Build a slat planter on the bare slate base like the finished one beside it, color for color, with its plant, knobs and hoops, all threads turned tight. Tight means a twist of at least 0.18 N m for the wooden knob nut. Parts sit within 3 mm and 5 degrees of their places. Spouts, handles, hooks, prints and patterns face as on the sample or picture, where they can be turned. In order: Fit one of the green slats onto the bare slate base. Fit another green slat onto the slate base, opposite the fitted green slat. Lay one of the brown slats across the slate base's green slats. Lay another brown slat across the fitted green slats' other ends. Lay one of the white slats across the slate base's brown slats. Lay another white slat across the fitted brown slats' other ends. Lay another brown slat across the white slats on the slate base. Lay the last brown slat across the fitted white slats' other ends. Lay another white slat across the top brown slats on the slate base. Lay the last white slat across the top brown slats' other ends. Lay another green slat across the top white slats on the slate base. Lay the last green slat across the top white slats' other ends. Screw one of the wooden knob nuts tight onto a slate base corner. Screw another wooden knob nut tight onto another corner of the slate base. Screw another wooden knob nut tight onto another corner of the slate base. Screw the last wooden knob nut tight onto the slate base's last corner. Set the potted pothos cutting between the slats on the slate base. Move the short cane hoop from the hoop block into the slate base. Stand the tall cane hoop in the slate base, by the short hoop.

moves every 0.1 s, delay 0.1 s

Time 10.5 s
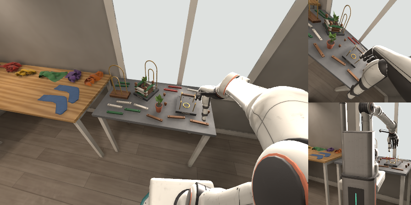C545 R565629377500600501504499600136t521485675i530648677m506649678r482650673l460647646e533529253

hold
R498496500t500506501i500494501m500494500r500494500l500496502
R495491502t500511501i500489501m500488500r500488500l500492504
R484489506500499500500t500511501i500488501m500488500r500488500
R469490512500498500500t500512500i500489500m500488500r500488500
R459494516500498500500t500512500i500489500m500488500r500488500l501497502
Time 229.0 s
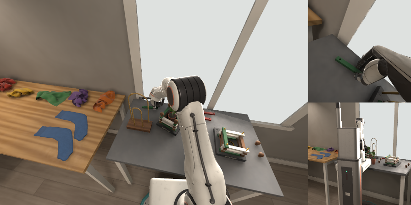C545 R496689434500600500505500600013t522549676i530583678m505583678r483578673l461581655e519558324

Rt501519494
R501500499
R501499499
R501493499
R500485499500501500500
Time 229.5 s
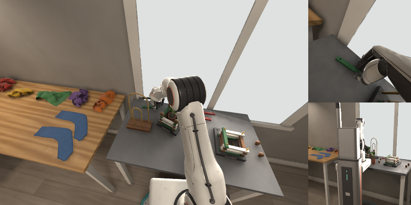C545 R496689434500600500505500600012t522550676i529584678m506583678r483578673l461581655e519558324

R497470500500506500500
R493459501500511499500
R488451501500515499500
R484450500500519500500
R482447497500523500500
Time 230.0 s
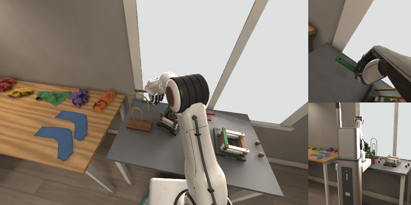C545 R493675435500600500517500599012t522550676i529584678m506583678r483578673l461581655e518552317

R485449492499524499500
R491450486499526499500
R499455479500526499500
R509458472500526499500
R517462467499526499500
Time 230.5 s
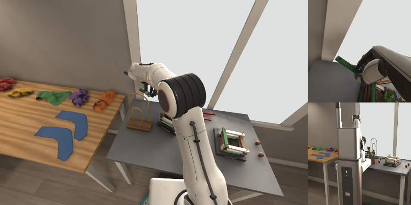C545 R487648430500600500559500581012t522550676i529584678m506583678r483578673l461581655e512548310

R525469465498523499500
R530474463498521499500
R534479463498518500500
R536482463499516500500
R539485463499515499500
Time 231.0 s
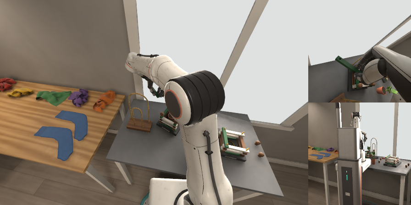C545 R500630410500600500589500545012t522550676i529584678m506583678r483578673l461581655e517540299

R540488464498513499500
R542490465498512499500
R543491466499511499500
R544493466499510499500
R545494466498510499500
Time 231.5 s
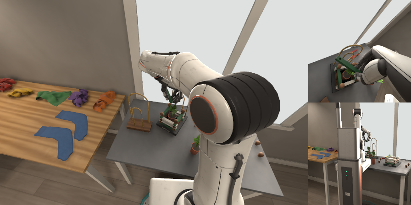C545 R522624392499600500597501523012t522550676i529584678m506583678r483578673l461581655e526533285

R545496467498509499500
R545497468499509499500
R545498469499508499500
R545500470499507499500
R546501470499507499500
